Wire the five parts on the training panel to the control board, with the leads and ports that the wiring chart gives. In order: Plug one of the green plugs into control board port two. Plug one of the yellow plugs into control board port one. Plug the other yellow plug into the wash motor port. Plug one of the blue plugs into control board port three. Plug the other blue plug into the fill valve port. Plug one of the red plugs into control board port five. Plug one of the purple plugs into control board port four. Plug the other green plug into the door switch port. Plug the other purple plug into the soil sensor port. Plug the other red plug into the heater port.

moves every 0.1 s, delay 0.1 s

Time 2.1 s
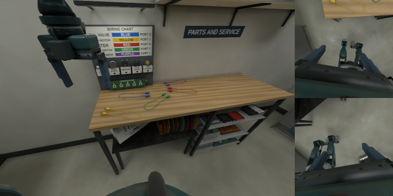C536 R599554281500600499600500492110e627512212 L457540315500600500600500492110e396498275 E504536

hold
B502498500
B508495501
B516489503
B523484504
B530479505
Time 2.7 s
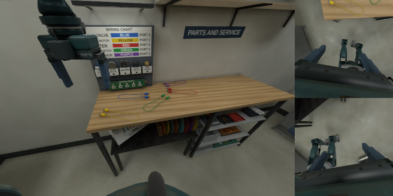C536 R599554281500600500600499492110e627512212 L457540315500600500600500492110e396498275 E504536

B537474505
B542471506
B546468507
B549466508
B550465508
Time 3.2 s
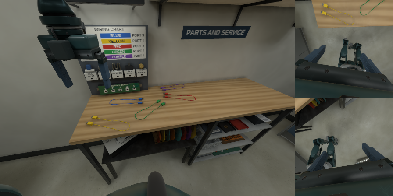C536 R599554281500600499600500492110e627512212 L457540315500600500600500492110e396498275 E504536

B551465508
B551465508
B549466508
B545469507
B541472506
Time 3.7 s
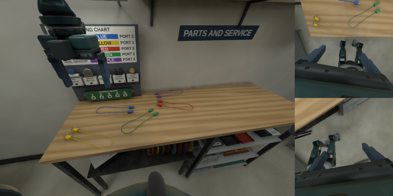C536 R599554281500600499600500492110e626512212 L457540315500600500600500492110e395497274 E504536

B536475506
B530479505
B523483504
B516489502
B509494501
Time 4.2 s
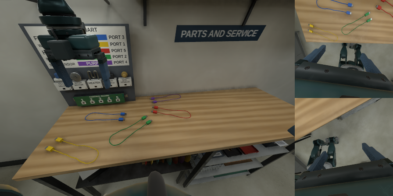C536 R599554281500600499600500492110e626512212 L457540315500600500600500492110e395497274 E504536

hold
hold
hold
hold
hold
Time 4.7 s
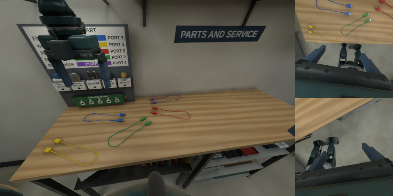C536 R599554281500600499600500492110e627512212 L457540315500600500600500492110e396497275 E504536

hold
hold
L503505503501502500481
L506512508503505500460
L511523516506510499460
L516532522509513498460
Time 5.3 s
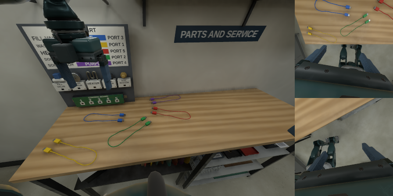C536 R599554281500600499600500492110e627512212 L459544317500600503599500486095e396499277 E504536

L521540526510515498460e506510517
L523544529510516497460e509511520
L524546530510516497461e509514523
L524545530509515496500e510517524
L525546530509514495500e511519524
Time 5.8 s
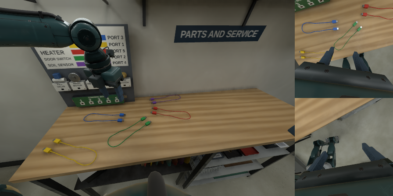C536 R599554281500600499600500492110e627512212 L471567332508598519591500459050e401506289 E504536

L525546530509514495500e512521523
L525545529508515495500e513523523
L525545529508515494500e512526522
L525545529508515494500e513530522
L524545529508514494500e513532520
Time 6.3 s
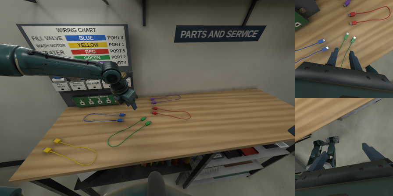C536 R599554281500600499600500492110e627512212 L485592348525593529576500435034e409520302 E504536

L522542526507513493500e513531517
L518537521506511494500
L511528513504507497500
L504518506
L501508502500500499500
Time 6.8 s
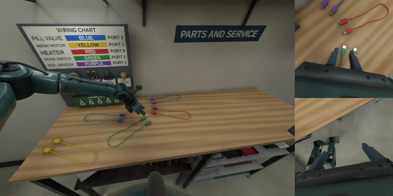C536 R599554281500600499600500492110e627512212 L495611358539587531562500421034e414533308 E504536

hold
hold
hold
L500506499
L501513499
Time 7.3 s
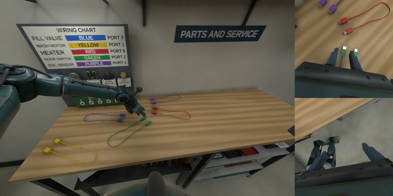C536 R599554281500600499600500492110e627512212 L495612358539587531562500422034e414534308 E504536

L501520498501501500500
L501524498
L501521499e507509504
L500514500
L500506500
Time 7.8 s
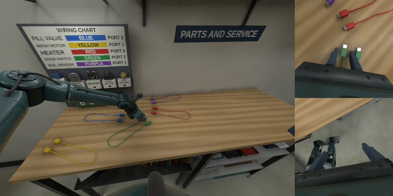C536 R599554281500600499600500492110e627512212 L495623358540586531561500421034e417539310 E504536

hold
hold
L500500500500500500466
hold
hold
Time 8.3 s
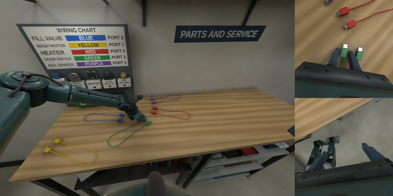C536 R599554281500600499600500492110e627512212 L495624358540586531561500421021e417539310 E504536

hold
hold
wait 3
L500493500
L497484501500499500500
L488472502500495500500
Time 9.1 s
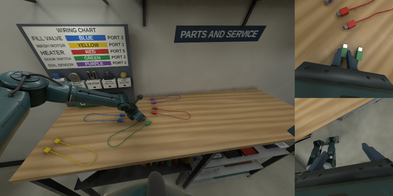C536 R599554281500600499600500492110e627512212 L495622358540586531562500421016e416537309 E504536

L477463503500490500500
L464461505500485500500e476475483
L454465507500483500500e471477478
L446478507499481500500
L440490507499481500500e466504476
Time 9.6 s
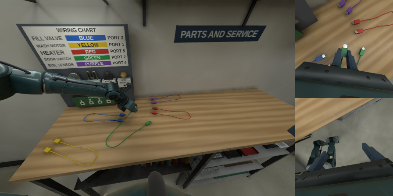C536 R599554281500600499600500492110e627512212 L477603361531586540579500438016e401527299 E504536

L437497508500481501500e466511475
L437500508500481501500e470510475
L438500507500481500500e475507476
L437500507500481500500e477511476
L437501507500481501500e480514478
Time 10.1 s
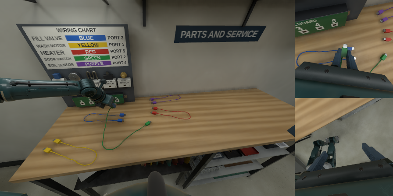C536 R599554281500600499600500492110e627512212 L443602365515586548596500471016e385533285 E504536

L438504507500481501500e483510479
L441512507501482500500e488508484
L445522506500483500500e493509491
L454528509500486501500e499508500
L465528514501490501500
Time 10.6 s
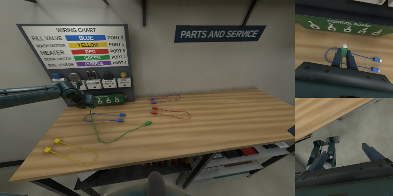C536 R599554281500600499600500492110e627512212 L411609369498586550600500504016e379538279 E504536

L481518516500494500500
L492507514
L498501509
hold
L501499500
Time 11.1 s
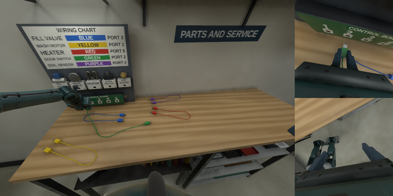C536 R599554281500600499600500492110e627512212 L403615375494586550599500512016e382540283 E504536

hold
hold
hold
L500499503
L500499505
L500498507501499500500
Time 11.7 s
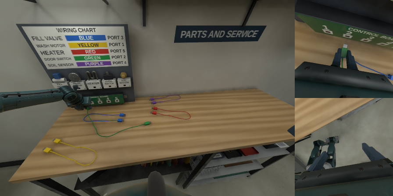C536 R599554281500600499600500492110e627512212 L404615376494586550599500512016e383540284 E504536

L500498508
L500498509
L499499510
L498500510
L498500511
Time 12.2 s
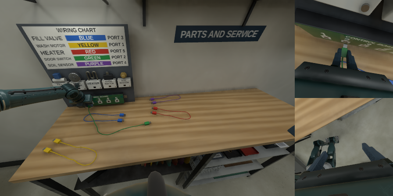C536 R599554281500600499600500492110e627512212 L403614381493586551599500513016e385540287 E504536

L499499512
L499499513
L499499513
L498499515
L498499515
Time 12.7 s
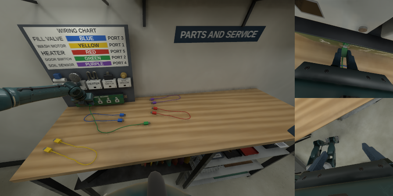C536 R599554281500600500600500492110e627512213 L403614385493587549599501513016e388541292 E504536

L499499510
L500499506
L500499502
L501499500
L501499498
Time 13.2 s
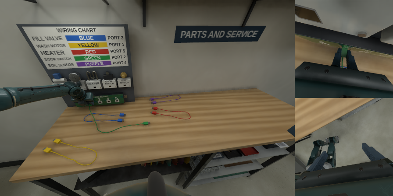C536 R599554281500600499600500492110e627512212 L403614385493587550599501513016e387541290 E504536

hold
hold
hold
L501499498500500500517
hold
hold
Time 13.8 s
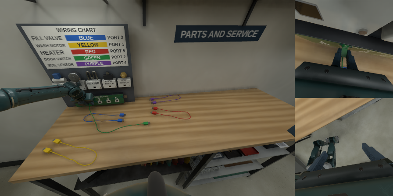C536 R599554281500600499600500492110e627512212 L403614384493586550599500512023e387541289 E504536

hold
hold
hold
L500499501
L500498501
L500495500e501494501
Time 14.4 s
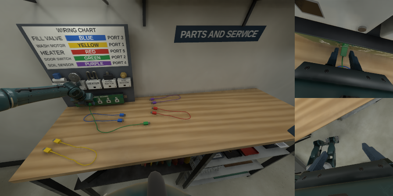C536 R599554281500600499600500492110e627512212 L403614384493586551599500513033e387541289 E504536

L500489498
L500478492500499500500
L497465483500498500500
L493460471500494500500
L489465458499487499500
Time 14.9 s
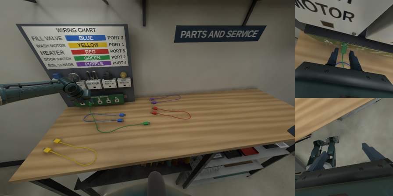C536 R599554281500600499600500492110e627512212 L402602379492586551599500515033e381535281 E504536

L486477448499479499500
L483490441500472500500
L482498437500467500500
L482501436499466500500
L482508437499465500500
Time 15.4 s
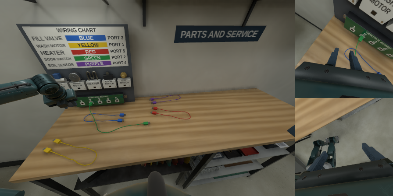C536 R599554281500600499600500492110e627512212 L394593349471586542581499558033e371540261 E504536

L484519441499464500500
L486532449499465500500
L490541461500468500500
L494539475500477500500
L497529488499488500500
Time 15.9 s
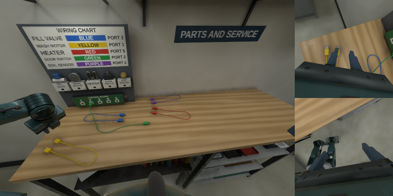C536 R599554281500600499600500492110e627512212 L386608322452586517532499595033e369545255 E504536

L499516496
L500506499
hold
hold
L500505500
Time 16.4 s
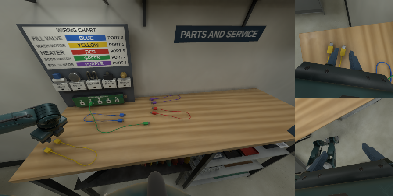C536 R599554281500600499600500492110e627512212 L386614320451586513526500597033e369545256 E504536

L500511500
L499517500
L500521500500500499500
L500518500
L500512500
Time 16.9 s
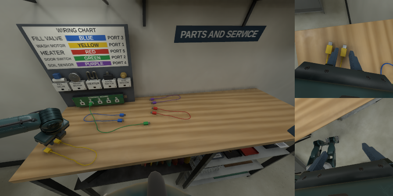C536 R599554281500600499600500492110e627512212 L386622320452587513526500597033e370545259 E504536

L500506500
hold
hold
L500500500500500500466
hold
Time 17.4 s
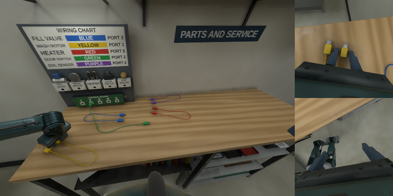C536 R599554281500600499600500492110e627512212 L386624320452587513526500597031e370546259 E504536

hold
hold
hold
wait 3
L500494501
L500486502500501500500
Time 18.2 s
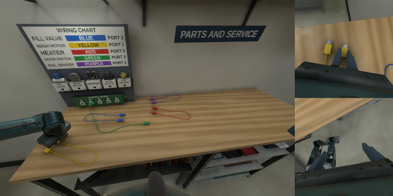C536 R599554281500600499600500492110e627512212 L386624320452587513526500597016e370546259 E504536

L501473506500506500500
L501463513500511500500
L501460524500519500500
L502463534499526501500
L502476543500531501500
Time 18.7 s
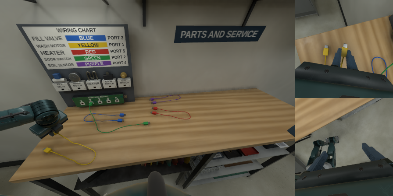C536 R599554281500600499600500492110e627512212 L386607328456587524547500588016e369544255 E504536

L503490549500534500500
L503498551500534500500
L504502551501534500500
L505512549501533500500
L504522545501531501500
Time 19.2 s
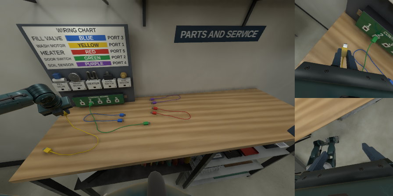C536 R599554281500600499600500492110e627512212 L388603355478587545590500544016e372543264 E504536

L502528539501524501500
L500528532500515500500
L500519523500508500500
L499508515e508500514
L499503508e505497508
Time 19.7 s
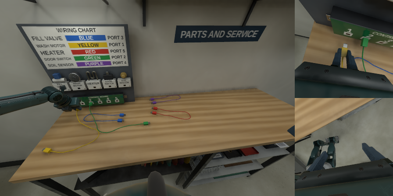C536 R599554281500600499600500492110e627512212 L389614373493586550599500513016e377544276 E504536

hold
hold
hold
hold
hold
L499500504
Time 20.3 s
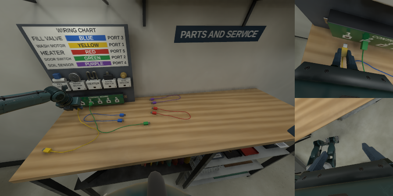C536 R599554281500600499600500492110e627512212 L389615374493586550599501513016e378544277 E504536

L499499509500501499500
L499499512
L499500512
L499500512
L498500511
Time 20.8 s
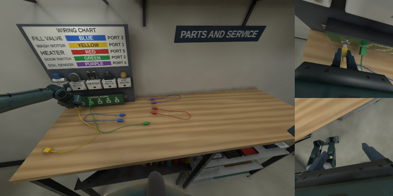C536 R599554281500600499600500492110e627512212 L388615380494586550599500512016e381544282 E504536

L498500511
L498500513
L499500513
L498500515
L498500515
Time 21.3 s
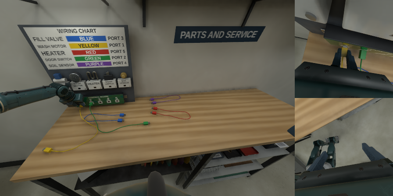C536 R599554281500600500600500492110e627512213 L388615384494588548599500512016e383545287 E504536

L499500511
L499500506
L500500502
L501500500
L501500498
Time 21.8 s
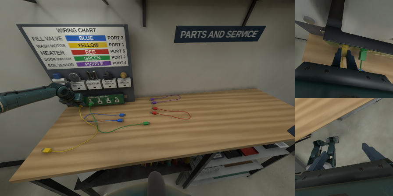C536 R599554281500600499600500492110e627512212 L388615383494587550599500512016e383545284 E504536

hold
hold
L501500499500500500517
hold
hold
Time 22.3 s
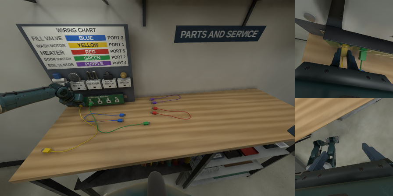C536 R599554281500600499600500492110e627512212 L388615382494586550599500512028e382545284 E504536

hold
hold
L500498500
L500496500
L500492499
L500487494
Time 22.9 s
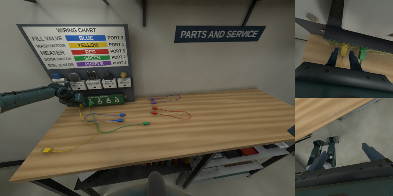C536 R599554281500600499600500492110e627512212 L388613382494586550599500512033e382544283 E504536

L499480480500497500500
L498476464500493500500e481489468
L496483449499485500500
L494493440499476500500
L493499436500469500500
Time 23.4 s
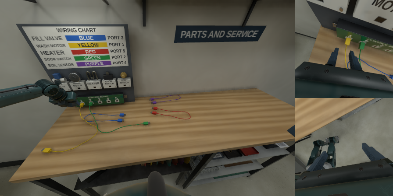C536 R599554281500600499600500492110e627512212 L387604364486586548596500528033e372542265 E504536

L494500434500467500500
L494501433499466500500
L494502434499465500500
L494506437499464500500
L495510442500463500500
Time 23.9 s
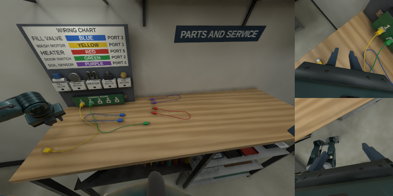C536 R599554281500600499600500492110e627512212 L383604329460586531561500579033e367547247 E504536

L497514452499464500500
L498517463499468500500
L499519478499479500500
L499518490499491500500
L499511497500497500500
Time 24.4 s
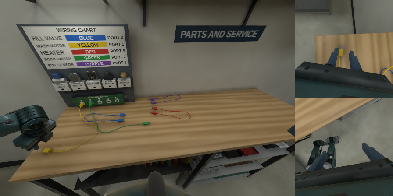C536 R599554281500600499600500492110e627512212 L382612309450586506513500599033e367547246 E504536

hold
hold
hold
L500505500
L501511499
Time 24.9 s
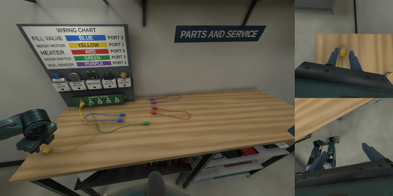C536 R599554281500600499600500492110e627512212 L382615309450586506511500599033e367547247 E504536

L501517499499500499500
L500520500
L500518500
L500512500
L500506500
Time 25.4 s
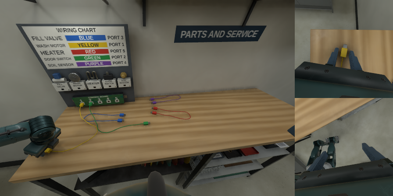C536 R599554281500600499600500492110e627512212 L382623308451587505511501599033e368547250 E504536

hold
hold
L500500500500500500466
hold
hold
hold
